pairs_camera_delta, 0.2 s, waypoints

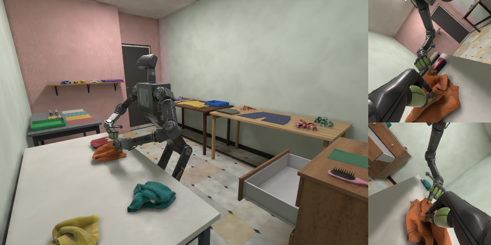R -531 161 1392, 19 94 -30, 60 -35 -72, 0, tips 11 44 125, 17 53 126, 7 45 63, -10 43 56, -22 42 51. L -471 197 1289, -45 71 54, 42 70 -58, 0, tips 15 -40 125, 16 -54 126, 6 -45 63, -10 -43 56, -22 -41 51. Base. Camera 1370, -2 -96 -27

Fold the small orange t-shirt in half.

R: position x=-9 y=-10 z=-4 rotation rx=+1.6 ry=+0.7 rz=-0.4 thumb thumb_x=+9 thumb_y=+40 thumb_z=-22 index index_x=+9 index_y=-41 index_z=-26 middle middle_x=+0 middle_y=+0 middle_z=+0 ring ring_x=-1 ring_y=+1 ring_z=+0 little little_x=+0 little_y=+0 little_z=+0 | L: position x=-4 y=-10 z=-6 rotation rx=+0.0 ry=+0.5 rz=-1.7 grip=+1 thumb thumb_x=+5 thumb_y=-41 thumb_z=-24 index index_x=+9 index_y=+41 index_z=-25 middle middle_x=+0 middle_y=+0 middle_z=+0 ring ring_x=+0 ring_y=+0 ring_z=+0 little little_x=+1 little_y=+1 little_z=+0 | base forward=+0 left=+0 turn_left=+0.0
